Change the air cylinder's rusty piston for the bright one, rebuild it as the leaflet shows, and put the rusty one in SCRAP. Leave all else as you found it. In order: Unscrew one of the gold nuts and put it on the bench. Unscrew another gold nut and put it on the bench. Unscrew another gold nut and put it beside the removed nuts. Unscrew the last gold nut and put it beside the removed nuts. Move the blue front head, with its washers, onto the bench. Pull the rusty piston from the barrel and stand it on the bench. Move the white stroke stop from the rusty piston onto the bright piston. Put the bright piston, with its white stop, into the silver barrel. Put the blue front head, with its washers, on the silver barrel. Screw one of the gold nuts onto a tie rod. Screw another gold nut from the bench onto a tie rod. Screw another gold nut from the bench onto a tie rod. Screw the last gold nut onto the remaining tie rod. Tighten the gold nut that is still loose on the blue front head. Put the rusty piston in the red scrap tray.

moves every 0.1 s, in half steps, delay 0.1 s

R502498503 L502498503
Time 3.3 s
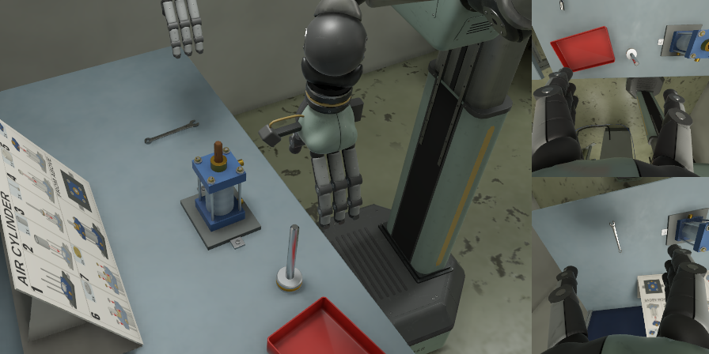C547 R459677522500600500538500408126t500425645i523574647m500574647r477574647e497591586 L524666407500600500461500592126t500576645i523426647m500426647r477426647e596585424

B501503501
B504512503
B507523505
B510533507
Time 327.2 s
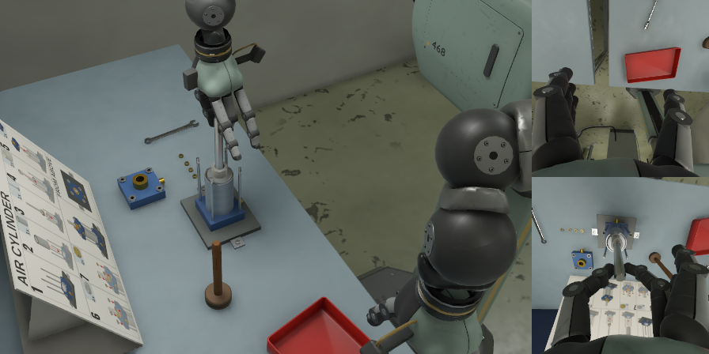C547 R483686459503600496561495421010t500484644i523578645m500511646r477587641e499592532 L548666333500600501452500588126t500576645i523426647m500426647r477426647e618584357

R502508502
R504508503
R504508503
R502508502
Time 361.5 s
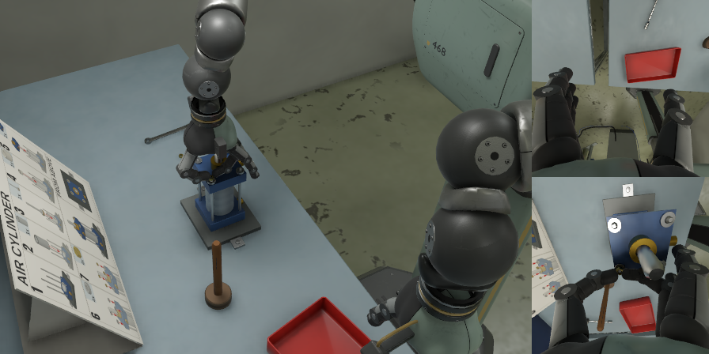C547 R480710450500600500592500539004t500488629i523579645m500509631r477578645e491612518 L548666333500600501452500588126t500576645i523426647m500426647r477426647e618584357

R500498502500610500500e500502498
R499498504500610500500
R501498504500610500500e501500496
R501498504500608500500e501496494
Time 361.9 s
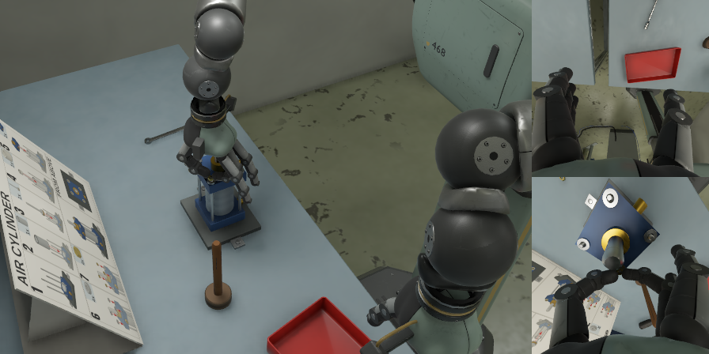C547 R480710450500600500591500458004t500488629i523577645m500509631r477578645e490614519 L548666333500600501452500588126t500576645i523426647m500426647r477426647e618585357

R501498504500602500500
R501498504500564500500
R501498504500522500500
hold
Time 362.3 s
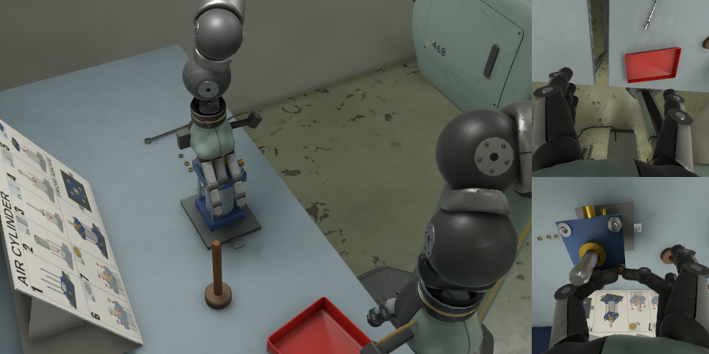C547 R480710450500600500544500410004t500488629i523577645m500509631r477578645e490615519 L548666333500600501452500588126t500576645i523426647m500426647r477426647e618584357

hold
R501498504500498500500t500504498m500493496
R501498504500488500500t500501500m500499500
R501500504500450500500t500499500m500501500e504490491
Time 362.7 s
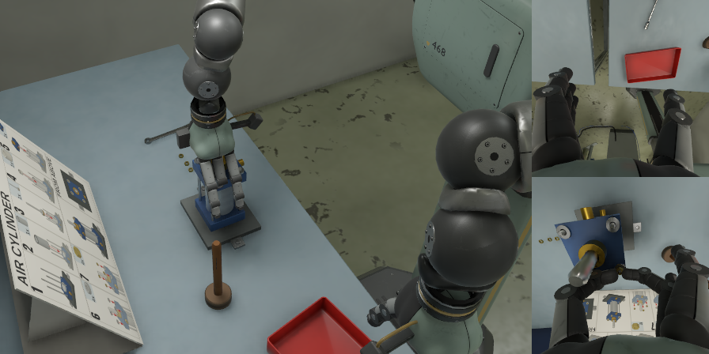C547 R480710450500600500544500410004t500488629i523577645m500509631r477578645e490615519 L548666333500600501452500588126t500576645i523426647m500426647r477426647e618584357

R502500502500412500500
R500500502498394500500t500498500m500501500e508478489
R502500502498392500500t500498500i500502499m500502500r500502499
R502498502500392502500
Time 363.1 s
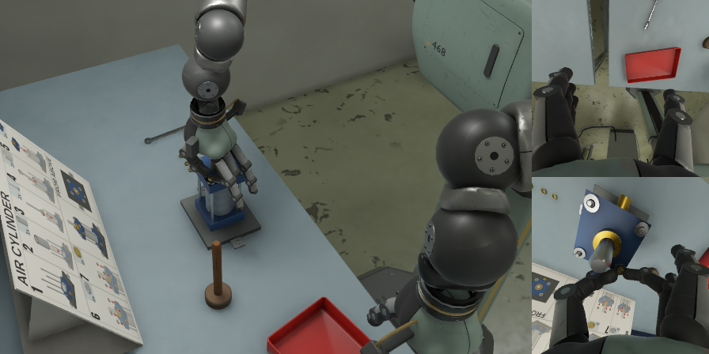C547 R480711450500600500590500456007t500487629i523577645m500511631r477578645e491612518 L548666333500600501452500588126t500576645i523426647m500426647r477426647e618584357

R502500502500392500500i500504498r500504498
R502498502500392500500t500501500i500512494r500513493e511476486
R502498502498398500500t500501500i500514492m500500499r500515491
R502498502498438500500i500516490r500516489
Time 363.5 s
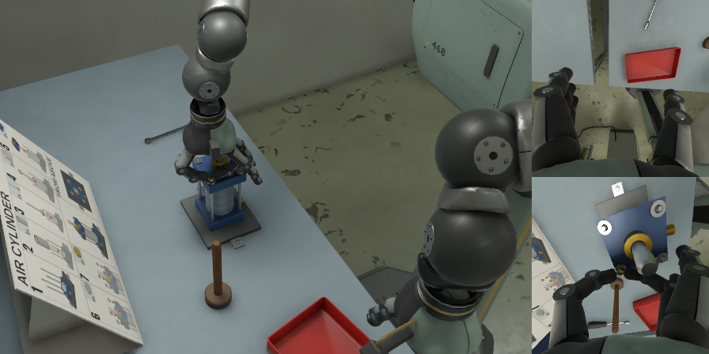C547 R480711450500600500594500535008t500486629i523586641m500512631r477587641e493607516 L548666333500600501452500588126t500576645i523426647m500426647r477426647e618584357

R502500502500478500500i500513491r500511492
Rr500508493
Ri500505496
R501498504t500502500m500498500r500502498
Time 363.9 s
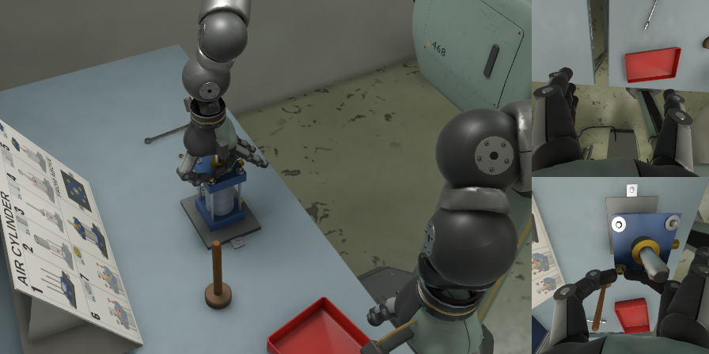C547 R480711450500600500585500552008t500487629i523601631m500512630r477600631e494605515 L548666333500600501452500588126t500576645i523426647m500426647r477426647e618584357

Rt500505500m500495500
hold
Rt500500499m500499499
R502500502t500503497i500499501m500494496r500501499
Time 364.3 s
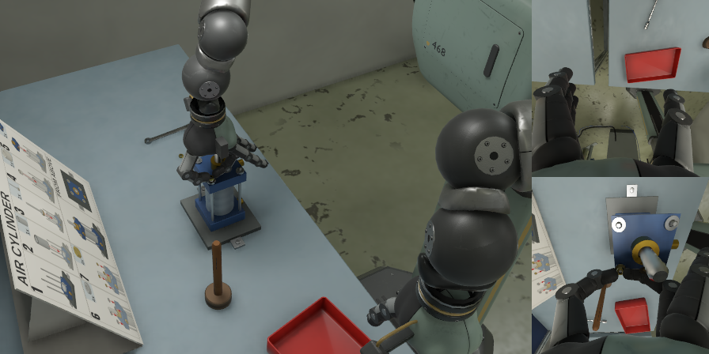C547 R480711450500600500585500552005t500488630i523602630m500511632r477600632e494605516 L548666333500600501452500588126t500576645i523426647m500426647r477426647e618584357

Rt500506495i500496504m500490493r500498502
R502500502500506500500t500508495i500492506m500488493r500495504
R502500502500536500500i500493506r500493505
R502498502500570500500i500494505r500493505e493514503
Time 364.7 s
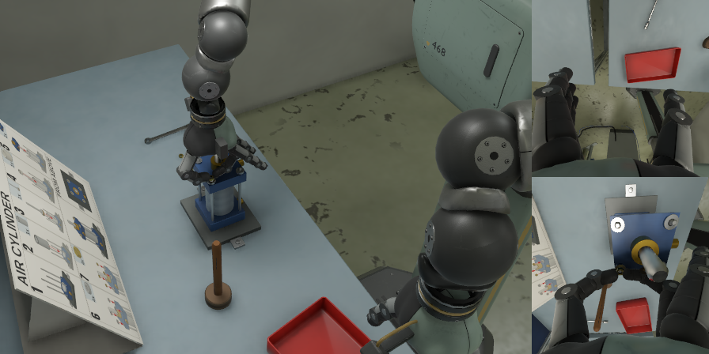C547 R480711450500600501588499547005t500488629i523596634m500511631r477596635e494605515 L548666333500600501452500588126t500576645i523426647m500426647r477426647e618584357

R502500502500584500500i500493505r500493505
R502500502500586502500i500495504r500493504
R502500502500588500500
R502500502500588500500i500497502r500496502e494520501
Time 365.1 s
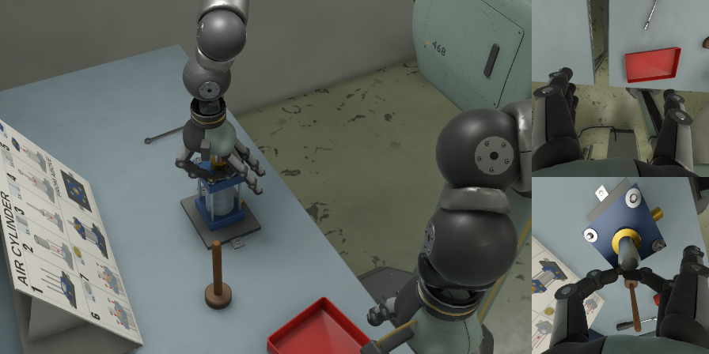C547 R480711450500600500599500486005t500488629i523590639m500511631r477587641e492609517 L548666333500600501452500588126t500576645i523426647m500426647r477426647e618584357

R502500502500590500500r500494503
R502500502500590500500
R502500502500588500500
R502500502500580500500r500496502e496514499
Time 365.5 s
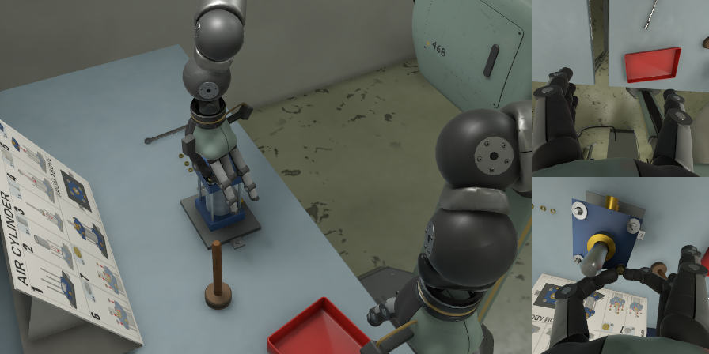C547 R480711450500600500568500427005t500488629i523588641m500511631r477581644e491613518 L548666333500600501452500588126t500576645i523426647m500426647r477426647e618585357

R502500502500550500500
R502500502500518500500
hold
hold
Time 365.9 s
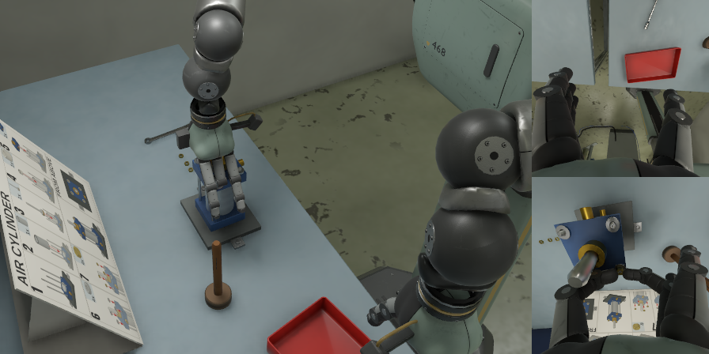C547 R480711450500600500542500409005t500488629i523588641m500511631r477578645e490615519 L548666333500600501452500588126t500576645i523426647m500426647r477426647e618584357

R502500502498498500500t500506496m500490494
R501500504498488500500t500502499m500497499
R501500504500454500500t500499500m500501500
R502500502500418502500
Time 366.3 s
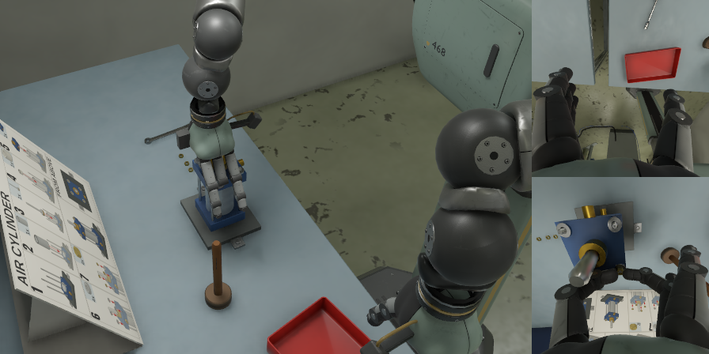C547 R480711450500600500550500413005t500488629i523588641m500511631r477578645e490615519 L548666333500600501452500588126t500576645i523426647m500426647r477426647e618584357

R502498502500402502500t500498500m500501500e508478489
R502498502500398500500
R502498502500398500500i500502499r500503498
R501498504500400500500i500508494r500513492
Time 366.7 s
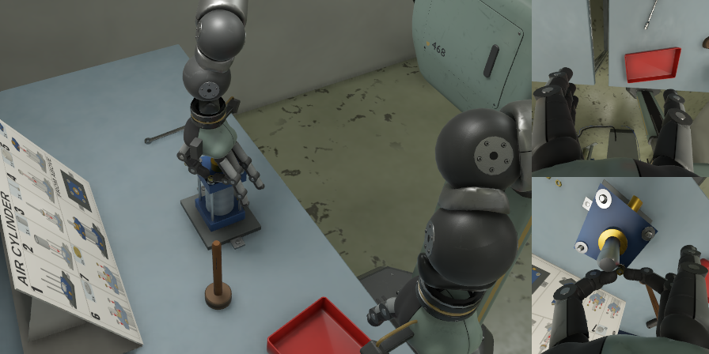C547 R480711450500600500595500470008t500486629i523588641m500512631r477578645e492611518 L548666333500600501452500588126t500576645i523426647m500426647r477426647e618585357

R502498502500400500500i500511492r500516490e511476488
R502500502500406502500i500510492r500514492
R502498502498442500500i500508494r500509494
R501498504498480500500r500508494
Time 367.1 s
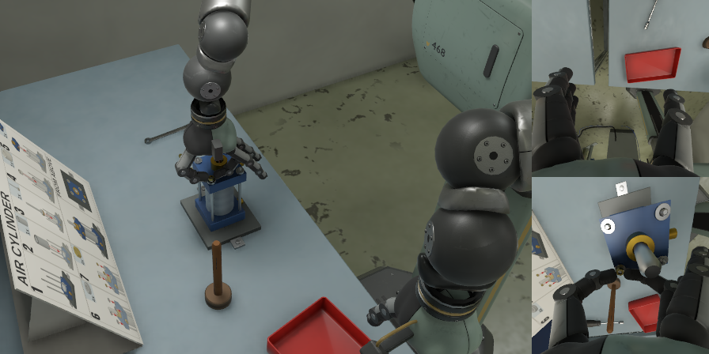C547 R480711450500600500592500539008t500486629i523598633m500512631r477595635e494606516 L548666333500600501452500588126t500576645i523426647m500426647r477426647e618585357

Ri500503497r500506495
R500498502r500505496
R500498502500500500500t500502500m500498500
Rt500505500m500495500
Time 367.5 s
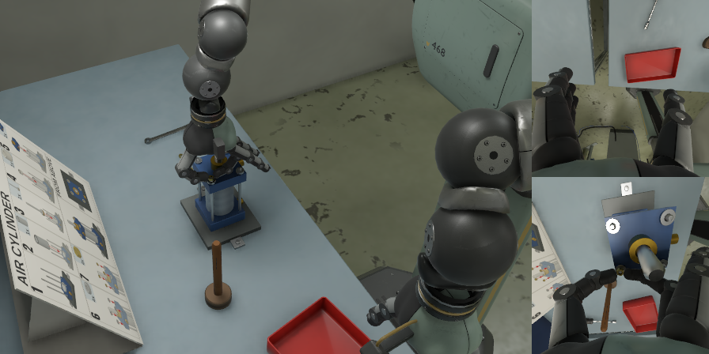C547 R480711450500600499591500542008t500486629i523599632m500512631r477602630e494606517 L548666333500600501452500588126t500576645i523426647m500426647r477426647e618585357

Rm500495500
Rt500505500m500500499
R502500502t500501498i500503497m500496497
Rt500502497i500501499m500493496r500497503
R504500503500508500500i500499500r500495504
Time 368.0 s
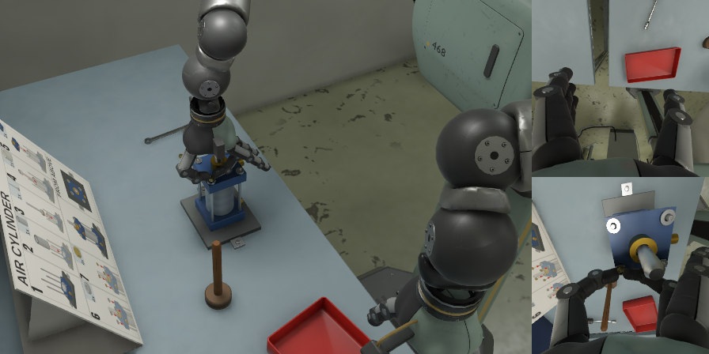C547 R480711450500600500591500542004t500489630i523599632m500511631r477602629e494606516 L548666333500600501452500588126t500576645i523426647m500426647r477426647e618585357

R502500502500544500500t500503498i500499501
R502500502500582500500t500504497i500499501m500493496r500496503
R500500502500600500500t500505497m500492496r500494505e492520500
R500500502500602500500i500498501r500493505
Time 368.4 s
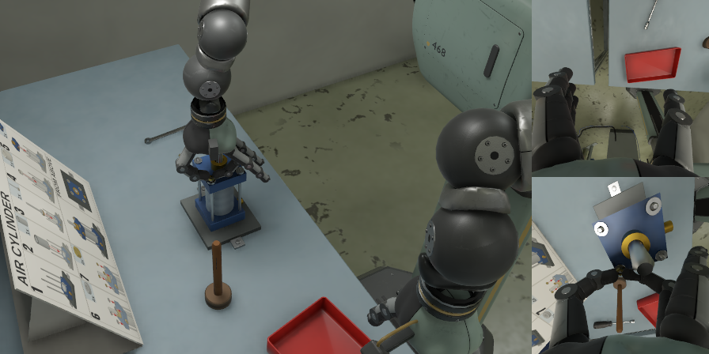C547 R480711450500600500599500511004t500488629i523596635m500510631r477597634e493608517 L548666333500600501452500588126t500576645i523426647m500426647r477426647e618585357

R500500502500602500500t500506497i500497502m500491495
R500500502500602498500t500506496m500490494r500497502
R500500502500602500500t500507496i500494504m500489494r500496503e494522501
R502500502500594500500i500494504m500488493r500495503
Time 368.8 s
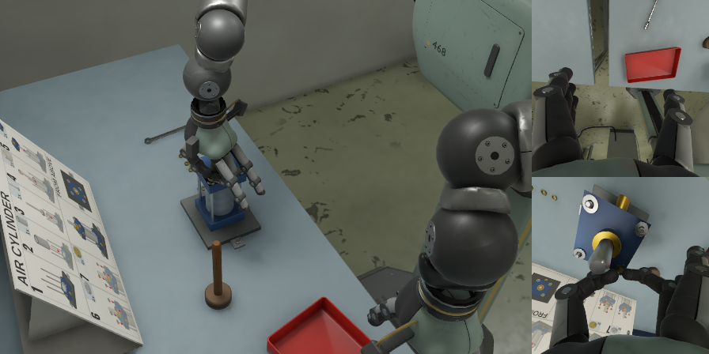C547 R480711450500600500578500437004t500488629i523593637m500510631r477590639e491613518 L548666333500600501452500588126t500576645i523426647m500426647r477426647e618584357

R502500502500560500500t500508495i500493504m500487493r500496502
hold
Ri500495503r500496502
Ri500494503r500495503
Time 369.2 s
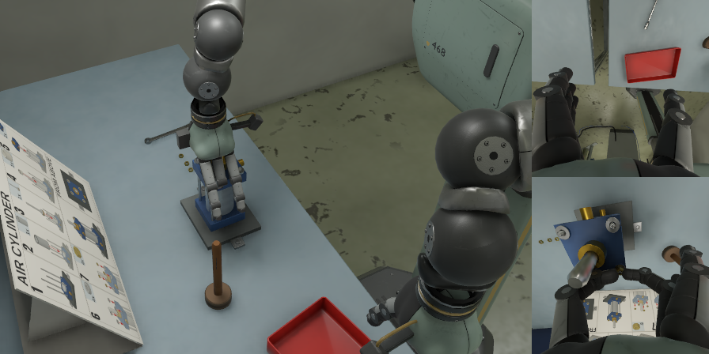C547 R480711450500600500542500409004t500488629i523586641m500510631r477586641e490616519 L548666333500600501452500588126t500576645i523426647m500426647r477426647e618585357

Rt500506497i500496502m500490495r500496502
R499500504t500502499i500501499m500497499r500501499
R500500502500490500500t500499500i500504498m500501500r500504498
R500500502500450500500
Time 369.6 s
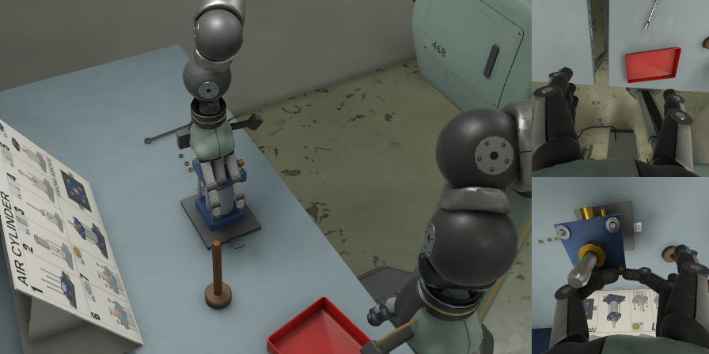C547 R480711450500600500543500410004t500488629i523582643m500510631r477582643e490616519 L548666333500600501452500588126t500576645i523426647m500426647r477426647e618585357

R500500502500412500500t500498500e506482491
R502500502500394500500m500501500
R503498505500390500500m500501500e508476489
R501498504498392500500
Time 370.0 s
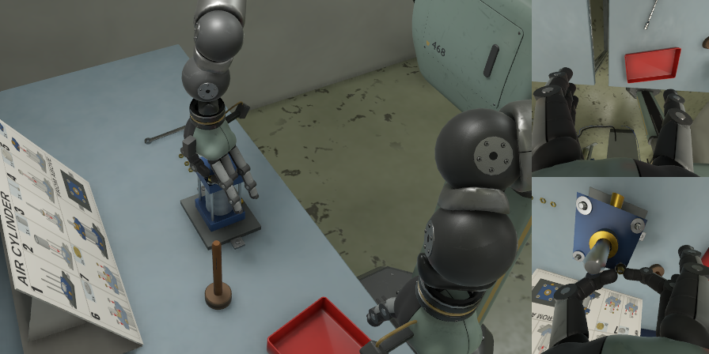C547 R480711449500600500585500447007t500487629i523585642m500511631r477586642e491612518 L548666333500600501452500588126t500576645i523426647m500426647r477426647e618584357

R500498502498392500500
R502500502500392500500i500501499r500501499e511476486
R502498502500398502500i500505497r500504497
R502498502500438502500
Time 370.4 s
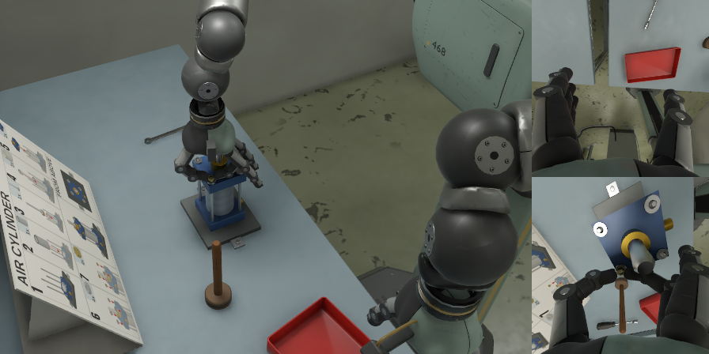C547 R480711450500600500596500527008t500486629i523585642m500512631r477586641e493607516 L548666333500600501452500588126t500576645i523426647m500426647r477426647e618584357

R502498502500478500500
Rr500502499
Ri500505497r500505497
Rt500502500i500513490m500498500r500513490
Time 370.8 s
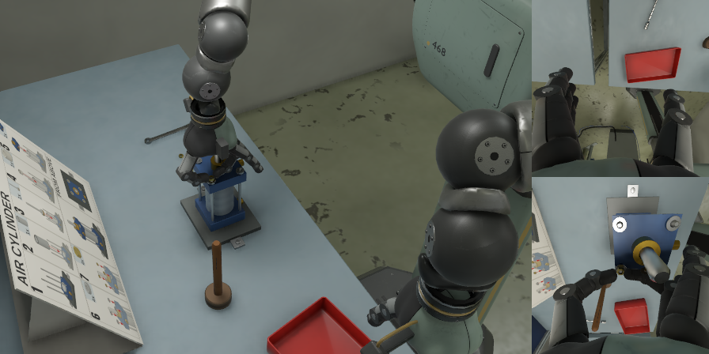C547 R480711450500600500585500553008t500486629i523590639m500512631r477590639e494605515 L548666333500600501452500588126t500576645i523426647m500426647r477426647e618584357

Rt500505500m500495500r500511491
Rm500499500
Rt500502500
Rt500502498i500501499m500494497r500500501
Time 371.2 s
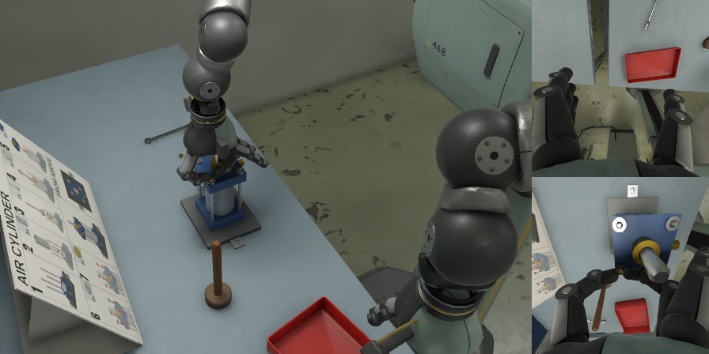C547 R480711450500600500585500552005t500488630i523601631m500511632r477601630e494605515 L548666333500600501452500588126t500576645i523426647m500426647r477426647e618584357

Rt500504496i500497502m500489494r500496503
R502500502500506500500t500506495i500494505m500486492r500494505
R502500502498538500500t500507495i500493506r500494505
R502500502498572500500i500494504r500494505
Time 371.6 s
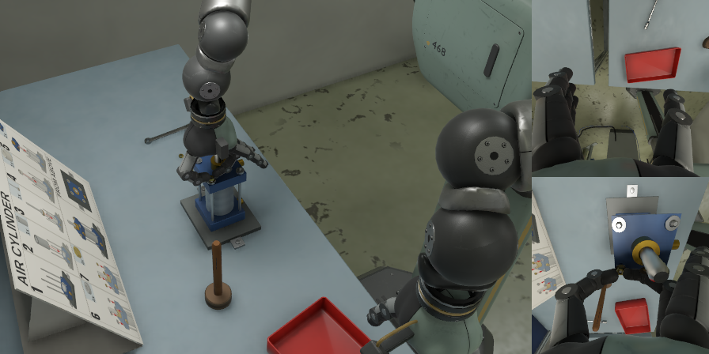C547 R480711450500600501586500551005t500488629i523597634m500511631r477599632e494605515 L548666333500600501452500588126t500576645i523426647m500426647r477426647e618584357

R502500502500584500500i500496503r500493505e494518501
R500500502500586500500t500508495i500496502r500493504
R502500502500588500500i500495503r500493504
R502500502500588500500r500493504
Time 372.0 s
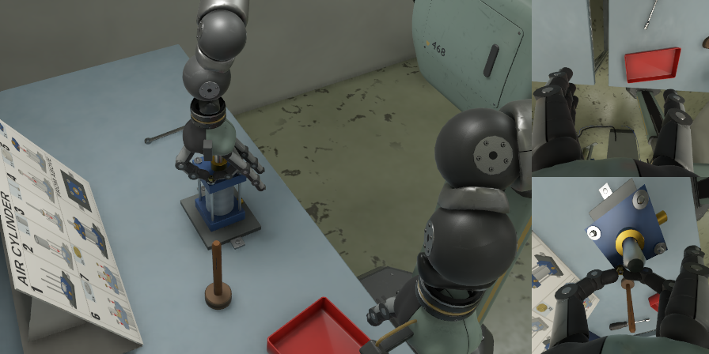C547 R480711450500600500600500494005t500488629i523590639m500511631r477591638e492609517 L548666333500600501452500588126t500576645i523426647m500426647r477426647e618585357

R500500502500586498500i500495503r500493504e494518499
R500500502500588500500
R502500502500588500500i500496502r500494503
R502500502500580500500r500495503
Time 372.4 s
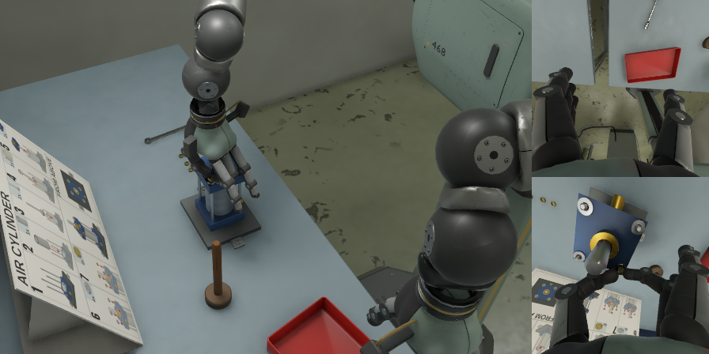C547 R480711450500600500574500433005t500488629i523585642m500511631r477583642e491613518 L548666333500600500452500588126t500576645i523426647m500426647r477426647e618584357

R500500502500550500500
R502500502500518500500i500498501
hold
hold
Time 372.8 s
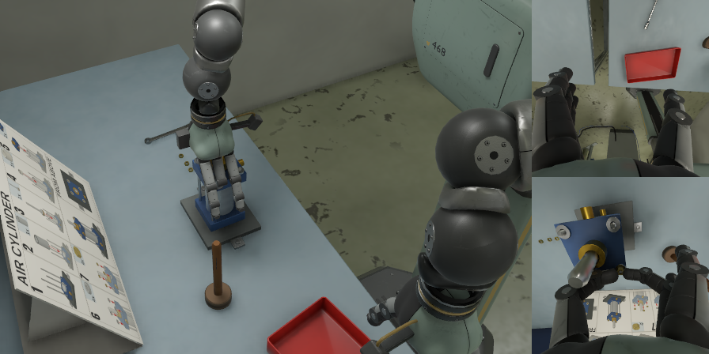C547 R480711450500600500543500409005t500488629i523582644m500511631r477579645e490616519 L548666333500600501452500588126t500576645i523426647m500426647r477426647e618585357

R502500502498498500500t500506496m500490494
R502500502498490500500t500502499m500496499
R502500502500456500500t500499500i500501500m500501500e504488493
R502500502500422500500
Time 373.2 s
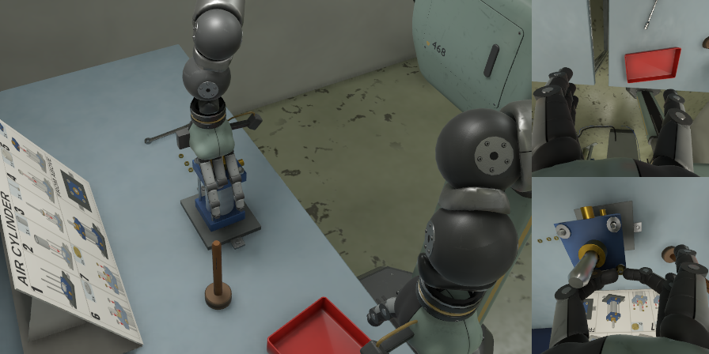C547 R480711450500600500545500411005t500488629i523581644m500511631r477578645e490616519 L548666333500600501452500588126t500576645i523426647m500426647r477426647e618585357

R502500502500408500500t500498500
R502500502500404500500m500501500e508480489
R502498502498404502500t500499500
R499498504498404502500i500503498r500505498
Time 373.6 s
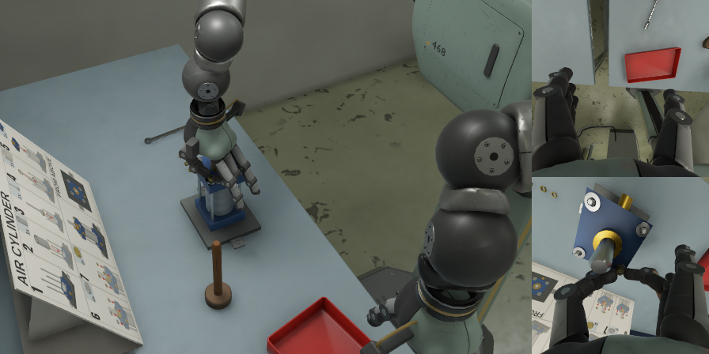C547 R480711450500600500590500456007t500487629i523582644m500512631r477578645e491612518 L548666333500600501452500588126t500576645i523426647m500426647r477426647e618585357

R501498504500406500500
R502498502500414500500i500503498e509478484
R502498500500446500500i500504498r500503498
R502498502i500509494r500509494
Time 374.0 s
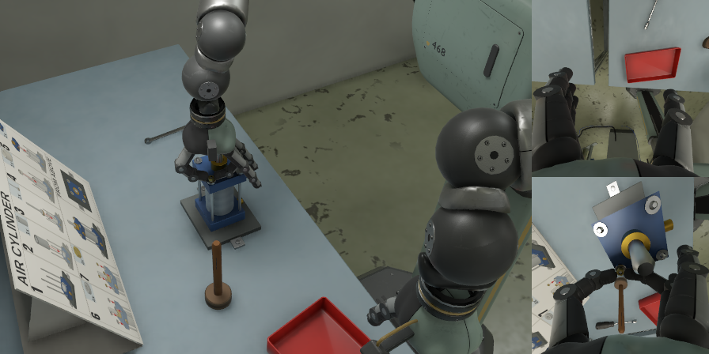C547 R480711450500600500597500525008t500486629i523585642m500512631r477583643e493607517 L548666333500600500452500588126t500576645i523426647m500426647r477426647e618584357

Ri500510493r500513491
Ri500508494r500513491
Ri500509492r500511492
Ri500507494r500507494
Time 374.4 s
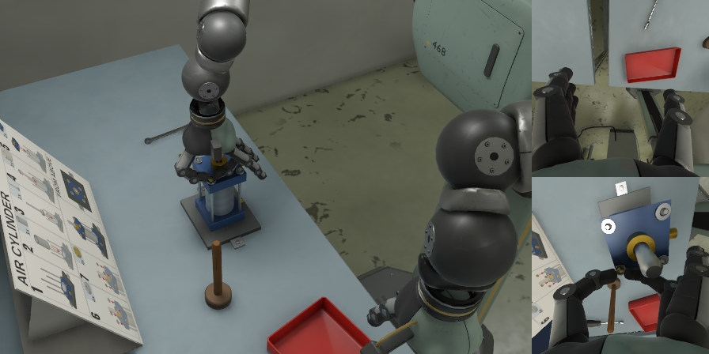C547 R480711450500600500594500533008t500486629i523594636m500512631r477594636e493606516 L548666333500600501452500588126t500576645i523426647m500426647r477426647e618584357

Rt500504500i500506495m500496500r500505496
Rt500505500i500504497m500494500
Rt500505500
Rt500501499m500497498
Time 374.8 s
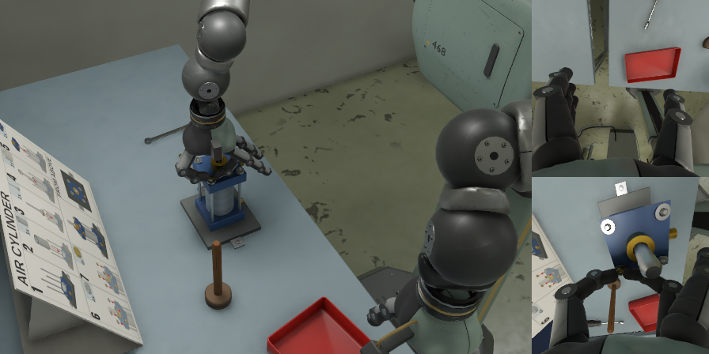C547 R480711450500600500594500533005t500488629i523602629m500511632r477603629e493606516 L548666333500600501452500588126t500576645i523426647m500426647r477426647e618584357

Rt500503497i500497503m500493495r500498502
Ri500494505r500496503
R502500502500522500500t500504497r500496504
R502500502500560500500i500496503m500492496r500496503
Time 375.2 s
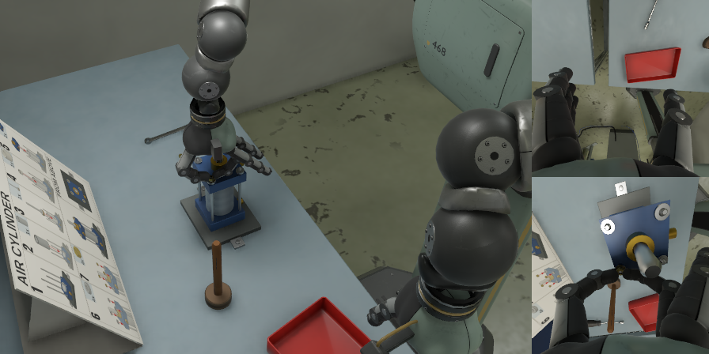C547 R480711450500600500594500533004t500488629i523600631m500510631r477601631e493606516 L548666333500600501452500588126t500576645i523426647m500426647r477426647e618584357

R500500502500586500500t500505497i500495504r500494505
R500500502500594500500i500494505m500491495r500494505
R500500502500596500500t500506497i500494504m500490495r500494504e493520503
R500500502500598500500i500497502m500489494r500498502
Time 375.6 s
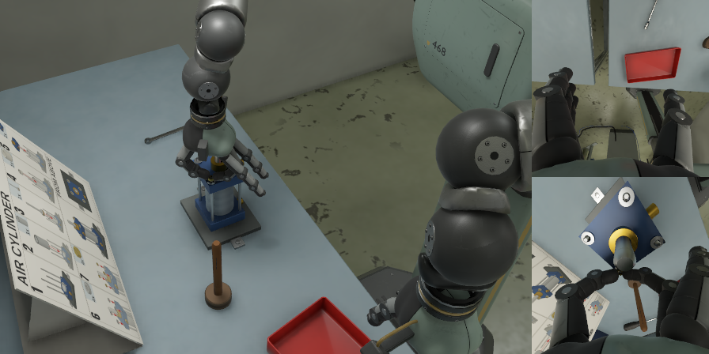C547 R480711450500600500597500477004t500488629i523594636m500510631r477595636e491611518 L548666333500600501452500588126t500576645i523426647m500426647r477426647e618584357

R502500502500598500500t500507496i500499501m500488494r500498501
R502500502500596500500i500496502m500488493r500496503
R500500502500572500500e496514499
R502500502500534500500t500508495i500497502m500486492r500496503
